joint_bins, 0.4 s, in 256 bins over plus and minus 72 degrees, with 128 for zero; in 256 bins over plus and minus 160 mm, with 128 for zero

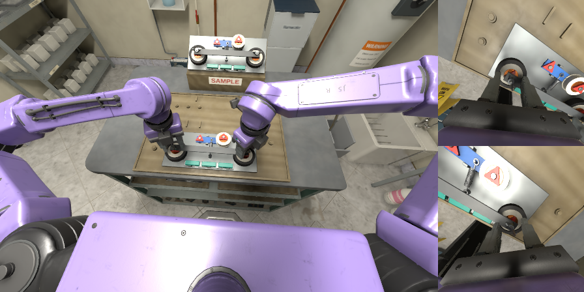R joints 125 32 65 125 89 84 14, 358 -66 91, -1 -1 -100, 69 -72 0, 43. L joints 101 61 86 134 -46 -110 -51, 358 174 91, -1 0 -100, 35 -94 0, 43. Torso joints 727. Base. Head 4 61. Camera 115 5 545, 48 3 -88, 7 -100 0

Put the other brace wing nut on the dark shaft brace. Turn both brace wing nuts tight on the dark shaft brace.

129 129 129 128 129 129 127 118 130 128 128 128 130 127 128 117 128 128 128 128 128 128
